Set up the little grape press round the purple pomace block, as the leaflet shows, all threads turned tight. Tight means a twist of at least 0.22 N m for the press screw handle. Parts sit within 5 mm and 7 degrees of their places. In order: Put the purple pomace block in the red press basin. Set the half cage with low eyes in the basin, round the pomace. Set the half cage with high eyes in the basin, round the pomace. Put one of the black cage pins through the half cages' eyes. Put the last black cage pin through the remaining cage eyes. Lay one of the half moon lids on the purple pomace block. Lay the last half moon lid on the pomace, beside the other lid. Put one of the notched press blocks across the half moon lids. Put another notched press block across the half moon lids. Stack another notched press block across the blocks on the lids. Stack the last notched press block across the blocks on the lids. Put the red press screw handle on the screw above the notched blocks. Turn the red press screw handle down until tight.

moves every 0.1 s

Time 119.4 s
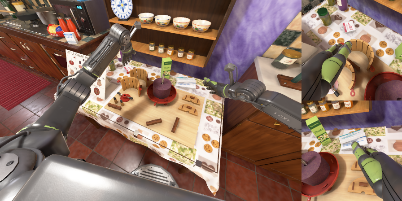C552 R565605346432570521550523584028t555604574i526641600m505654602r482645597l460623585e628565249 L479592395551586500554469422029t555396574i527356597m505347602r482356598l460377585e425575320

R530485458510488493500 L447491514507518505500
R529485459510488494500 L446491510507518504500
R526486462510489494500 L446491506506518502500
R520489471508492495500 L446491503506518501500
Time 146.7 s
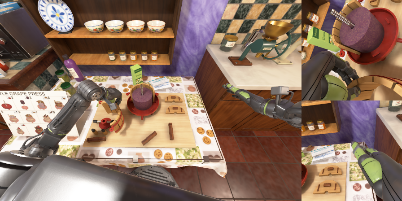C552 R582598324436574521531500595028t555604574i526641600m505654602r482645597l460623585e634556219 L450624342477597505440490421006t516465625i524443626m505444624r490458556l478458551e397606274

L523492483500525500500
L523492482500525500500
L523491483500525499500
L523490484500526499500
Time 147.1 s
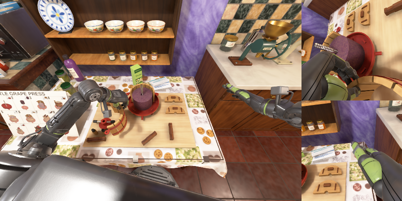C552 R582598324436574521531500595028t555604574i526641600m505654602r482645597l460623585e634556219 L461621335480597514415490449006t516465625i524443626m505444624r490458556l478458551e396604277

L522490484499525500500
L522490485499525500500e509500515
L522491486500525500500
L522490487500525500500
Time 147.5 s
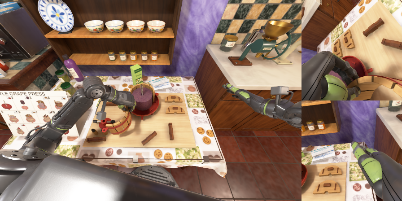C552 R582598324436574521531500595028t555604574i526641600m505654602r482645597l460623585e634556219 L471617329487597520402490485006t516465625i524443626m505444624r490458556l478458551e399604283

L521490487500525500500
L520491489499525500500
L520491491499525500500
L520491492500525500500t501475490i497514494m500506498r500499500
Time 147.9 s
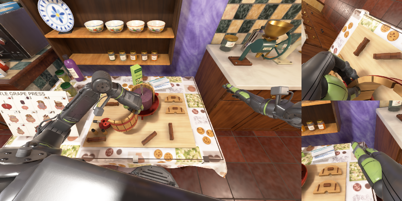C552 R582598324436574521531500595028t555604574i526641600m505654602r482645597l460623585e634556219 L480614325495597523403490522006t516465625i524443626m505444624r490458556l478458551e405602291

L518492494500525500500
L517493497500525500500
L516495499500525500500
L515497503500526500500e517490521
